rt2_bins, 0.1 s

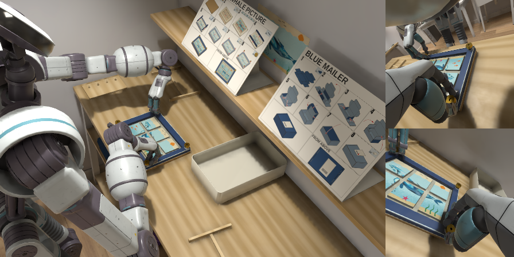R 450 99 52, 0 1 -100, 100 -6 0, 12, tips 18 42 152, 34 72 153, 8 78 154. L 650 393 53, 1 -2 -100, 72 70 -1, 14, tips 24 -41 153, 34 -77 155, 8 -74 153. Base. Camera -25 -972 1342, 40 61 -68, 86 -51 5

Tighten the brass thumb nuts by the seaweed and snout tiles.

0 128 128 128 128 128 128 254 128 128 128 128 128 128 128 128 128 128 128 128 129 128 127 255 128 128 128 128 128 128 128 128 128 128 128 128
